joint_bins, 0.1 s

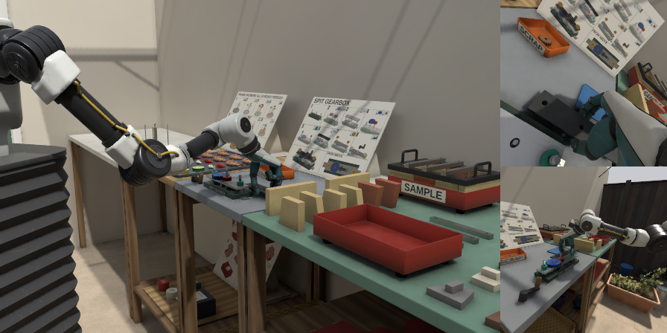R joints 26 29 76 8 -69 31, 544 -503 23, 0 0 -100, 80 -59 0, 39, tips 15 19 124, 24 73 125, 7 73 125, -10 40 64, -21 40 58. Torso joints 377. Base. Camera -783 -1009 386, 90 38 -20, 38 -92 -1

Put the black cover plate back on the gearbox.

129 130 133 130 122 128 65 128 129 128 128 127 128 128 126 128 128 128 127 128 128 128 128 128 128 128
